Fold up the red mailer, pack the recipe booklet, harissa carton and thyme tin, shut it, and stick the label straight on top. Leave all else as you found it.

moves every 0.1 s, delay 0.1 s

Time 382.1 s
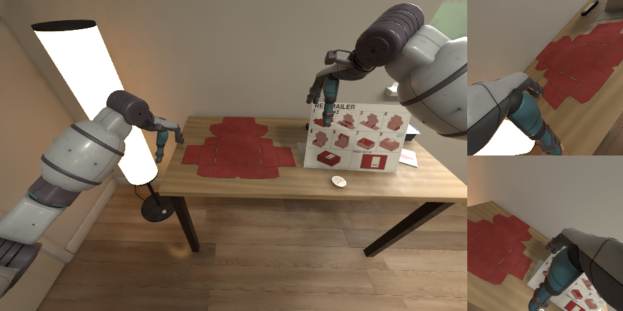C543 R570574384500600500499500600119t521486652i530630654m506630655e648563284 L434623390490599493464490407119t521514652i530370654m506370654e373606280 E500543

L490501505e489484502
L493501503e493490500
Le497496500
L499499501500499500500
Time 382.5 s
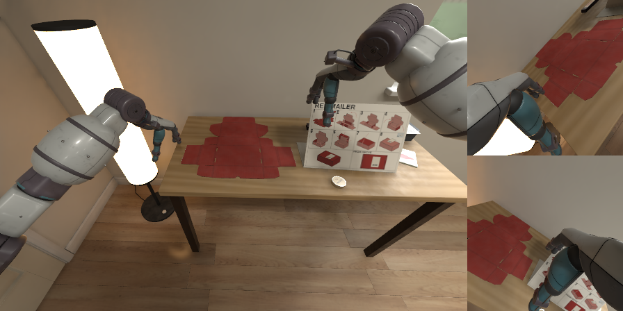C543 R570574384500600500499500600119t521486652i530630654m506630655e648563284 L430624392490599491464488408119t521514652i530370654m506370654e368600282 E500543

L500501500
hold
hold
Lt500503499i500496498m500499499
Lt499512495i500484492m500491495
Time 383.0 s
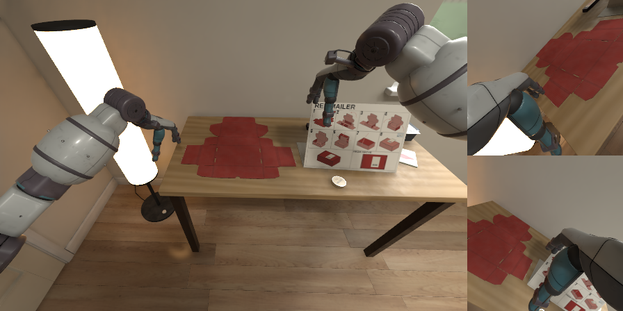C543 R570574384500600500499500600119t521486652i530630654m506630655e648563284 L430624392490599491465488407119t521514652i530370654m506370654e368599282 E500543

Lt500522487i500478486m500483489
Lt504525482i500476481m500474482
Lt499518484i500484484m500482485
Lt497510490m500491491
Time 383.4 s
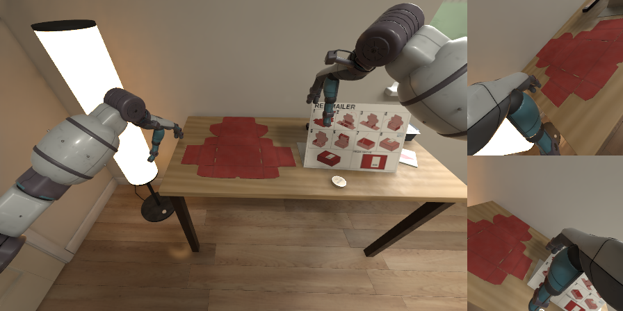C543 R570574384500600500499500600119t521486652i530630654m506630655e648563284 L430624392490599491465488407119t523538637i530346637m506348640e368599282 E500543

Lt498504495m500494494
hold
hold
Rt500497499i500504498m500501499
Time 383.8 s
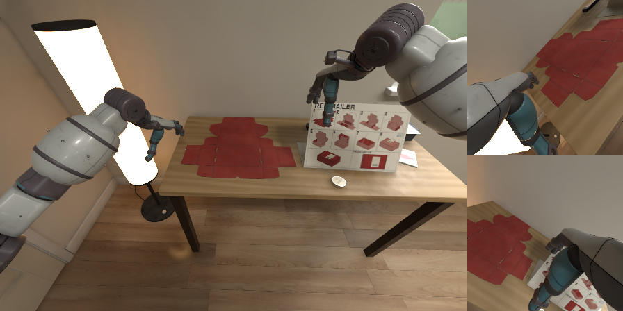C543 R570574384500600500499500600119t521486652i530630654m506630655e648563284 L430624392490599491465488407119t521544630i530341631m506340632e368599282 E500543

Rt499488495i500512494m500509495
Rt500478488i500521488m500514491
Rt501475483i500523483m500523483
Rt504481483i500518483m500522482
